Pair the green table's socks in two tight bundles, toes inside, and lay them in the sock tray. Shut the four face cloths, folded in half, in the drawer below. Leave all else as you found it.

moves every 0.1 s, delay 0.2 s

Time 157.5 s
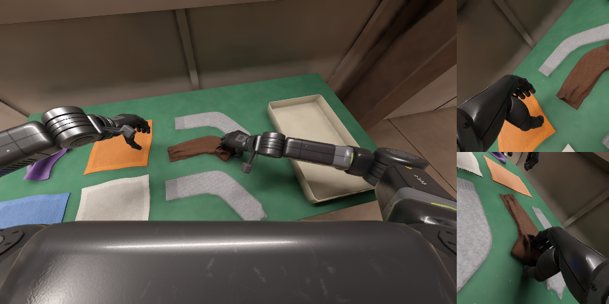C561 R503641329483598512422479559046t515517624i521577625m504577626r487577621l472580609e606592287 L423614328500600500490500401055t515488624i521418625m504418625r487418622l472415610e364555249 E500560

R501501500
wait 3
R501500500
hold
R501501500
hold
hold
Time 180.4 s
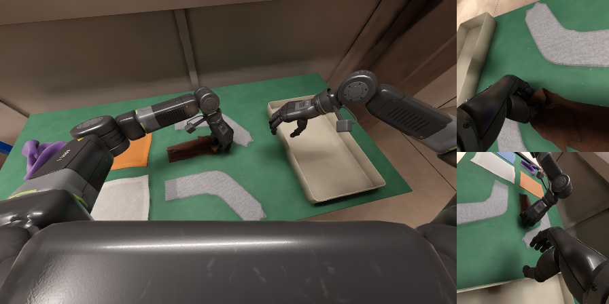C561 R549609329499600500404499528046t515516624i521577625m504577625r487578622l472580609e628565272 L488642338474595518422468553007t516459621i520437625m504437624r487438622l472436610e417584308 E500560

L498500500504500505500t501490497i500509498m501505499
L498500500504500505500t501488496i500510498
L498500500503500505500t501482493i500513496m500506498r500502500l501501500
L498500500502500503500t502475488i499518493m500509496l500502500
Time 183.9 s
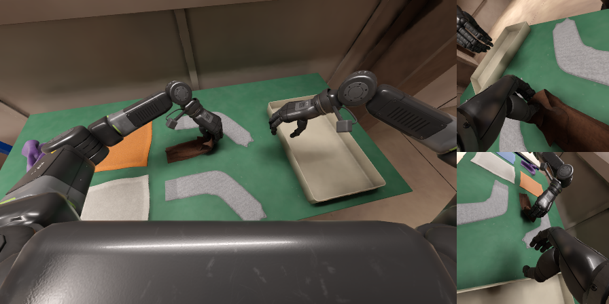C561 R549609329499600500404499528046t515516624i521577625m504577625r487578622l472580609e628565271 L482633339497600502404496529004t517459623i521439626m504442626r487447622l472446609e403586299 E500560

L491499500498492489500
L491498499499492489500
L490498499499493489500
L491499499499493489500
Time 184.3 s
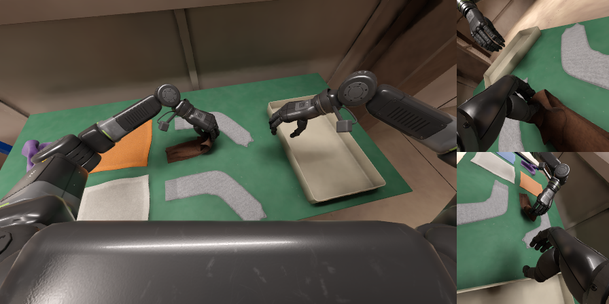C561 R549609329499600500404499528046t515516624i521577625m504577625r487578622l472580609e628565272 L480632339510599499403510520004t517459623i521439626m504442626r487447622l472446609e398588294 E500560

L490499500499493489500
L490500500499492490500
L490499500499492490500
L490500500499492489500
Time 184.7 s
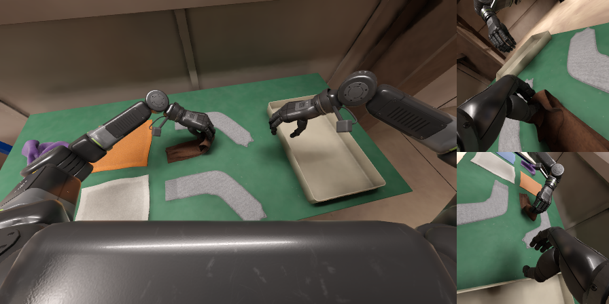C561 R549609329499600500404499528046t515516624i521577625m504577625r487578622l472580609e629565272 L477632339524597499404524510004t517459623i521439626m504442626r487447622l472446609e393591287 E500560

L490500500499493489500t503471485
L490501499499493489500
L490501499500493489500e491505482
L489503499501492489500
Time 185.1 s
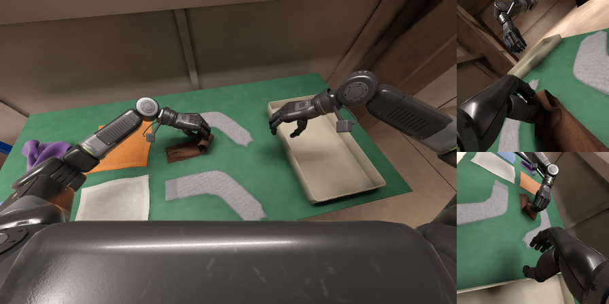C561 R549609329499600500404499528046t515516624i521577625m504577625r487578622l472580609e629565272 L474632340537593501407537501004t517459623i521439626m504442626r487447623l472446609e390593280 E500560

L489503500501492490500
L489505500501493490500
L489505500501493490500
R500499500 L489508499502493489500
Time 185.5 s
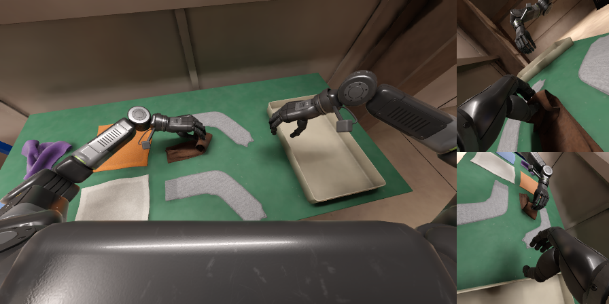C561 R549609329499600500404499528046t515516624i521577625m504577625r487578622l472580609e629565272 L470632340550587505414550492004t517459623i521438626m504442626r487447623l472446609e387596273 E500560

L488510499502492489500
L490511499502493491500
L492510500501494493500
L495506500501497496500
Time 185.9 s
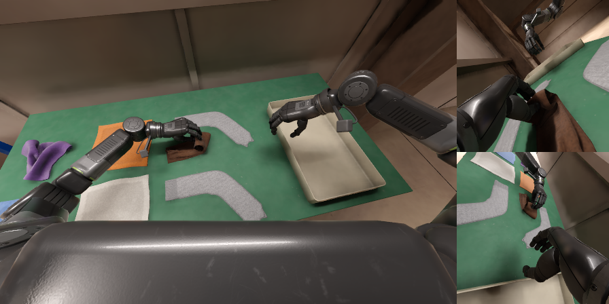C561 R549609329499600500404499528046t515516624i521577625m504577625r487578622l472580609e629565272 L467635340560579512423562485004t516459623i521438626m504442626r487447623l472446609e386600266 E500560

L498503500
hold
hold
hold
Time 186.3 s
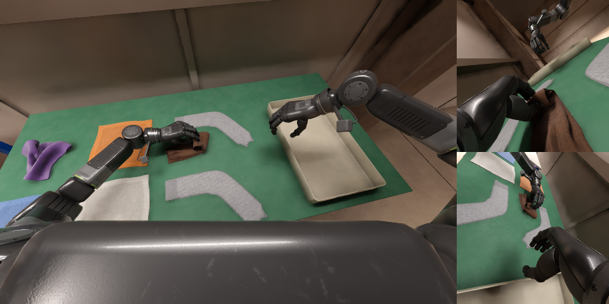C561 R549609329499600500404499528046t515516624i521577625m504577625r487578622l472580609e629565272 L464637341565575516428567482004t516459623i521438626m504442626r487447623l472446609e388603262 E500560

hold
hold
L501500500
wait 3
L501499500t503472486m501511495
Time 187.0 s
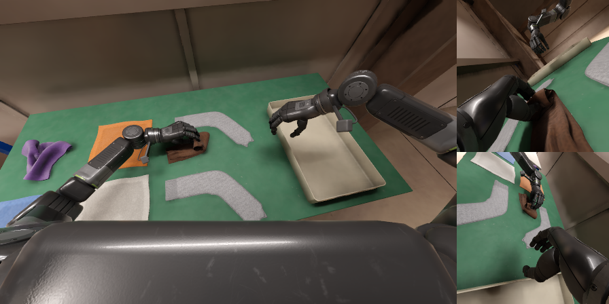C561 R549609329499600500404499528046t515516624i521577625m504577625r487578622l472580609e629565272 L465638341564575516427566482004t516459623i521438626m504442626r487447623l472446609e388603262 E500560

L501498500t501482492i499517494m501508496r500499499l500497500
L502498500t499500500i499506498m500500499r500493499l500493500
L502498500t499507502i500502499m500499499
L502498500t499512502i500497499m500495499r501491499l500492500
Lt499511501i500496499m500494499l500493500
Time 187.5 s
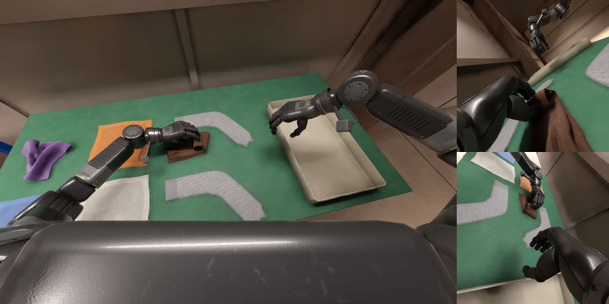C561 R549609329499600500404499528046t515516624i521577625m504577625r487578622l472580609e629565272 L465637341564575516427566482007t516461623i521439626m504440626r487442622l472442609e388603262 E500560

L501498500t499509500i500496499r500496500
Lt499506500i500499500m500499500l501497500
L500499500
Lt500495499m500499500r500503500l500503500
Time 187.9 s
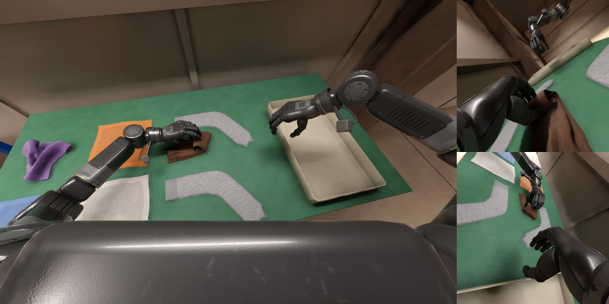C561 R549609329499600500404499528046t515516624i521577625m504577625r487578622l472580609e629565272 L466637341564575516427566482023t515473624i521435625m504434625r488435621l472434609e388603263 E500560

Lt501489498i500502499m500501500
Lt501485497i500504499r500503500
Lt501486496i500505498m500503499
L498497499t501489497i500505499m500503499
L495494498t501493498r500501500l500501500
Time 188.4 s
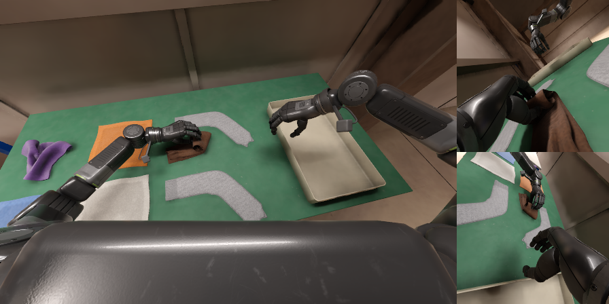C561 R549609329499600500404499528046t515516624i521577625m504577625r487578622l472580609e629565272 L466637341564575516427566482014t515465623i521437625m504435625r487438621l472436609e388603263 E500560

L491490497t501495499
L489487497t501497499i499503499r500502500
L490486497499500502500t500502500i499500500m500498500r500498500l500497500
L492486498499500504500t500513502i500492501m500492501r500489501l500489500
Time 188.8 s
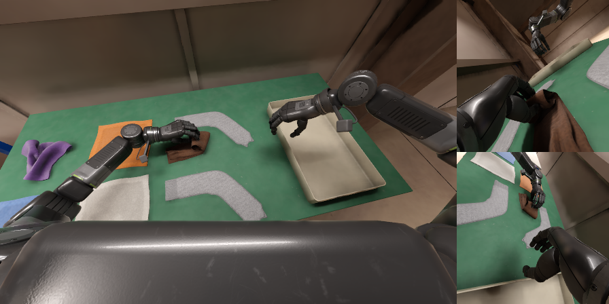C561 R549609329499600500404499528046t515516624i521577625m504577625r487578622l472580609e629565272 L464635340564575516427566482009t515461622i521438625m504437624r487439621l472437609e387602262 E500560

L495486499498500508500t500520502i500486501m500487501r500485500l500486500
L497486499497500512500t500519501i500487500r500487500l501488500e485475509
L499486500497500513500t500511500i500493500m500494500l501493500e486473512
L499487500497500514500
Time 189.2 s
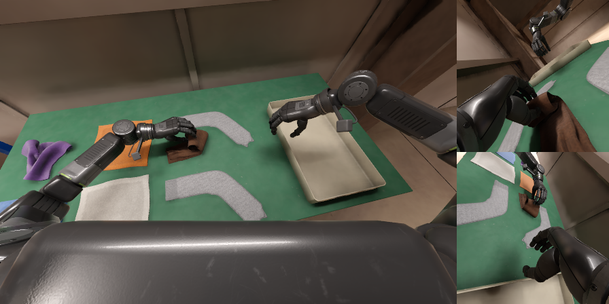C561 R549609329499600500404499528046t515516624i521577625m504577625r487578622l472580609e629565272 L461630340561578515424562481028t515473624i521430626m504429625r487429622l472427610e383598262 E500560

L500488500496500514500
L500488499496500514500
L501488499496500513500
L501489500497500513500
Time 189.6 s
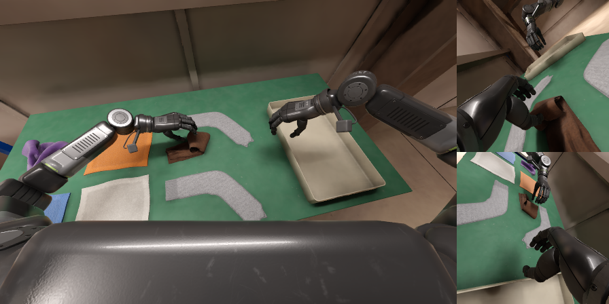C561 R549609329499600500404499528046t515516624i521577625m504577625r487578622l472580609e629565272 L460627340545588511414547479046t515484624i521423625m504423625r487423622l473421610e378588266 E500560

L501491500497500511500
L501493500498500509500
hold
L501497499
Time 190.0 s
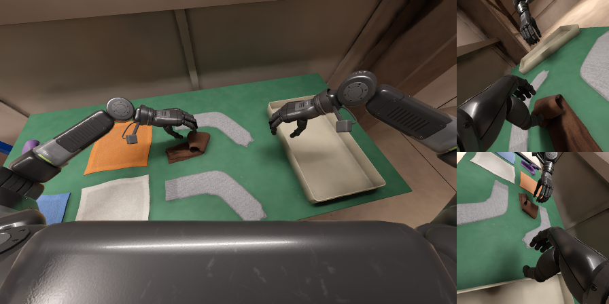C561 R549609329499600500404499528046t515516624i521577625m504577625r487578622l472580609e629565272 L460623340530595507408531477046t515484624i521423625m504423625r487423622l473421610e377583271 E500560

hold
hold
L499499500
Rt500499501i500502500
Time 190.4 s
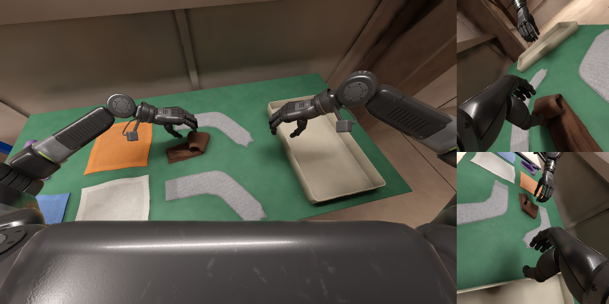C561 R549609329499600500404499528046t515516624i521577625m504577625r487578622l472580609e629565272 L460622339526596506406526477046t515484624i521423625m504423625r487423622l473421610e377581273 E500560

Rt500488502i500515499m500508500r500503500
Rt500471498i500532494m500524498r500516499l500508498
Rt500459489i500541487m500540491r500531494l498523493
Rt499463483i500534484m500538487r500540487l497534484
Rt500476484i500521487m500528485r500535484l498531480
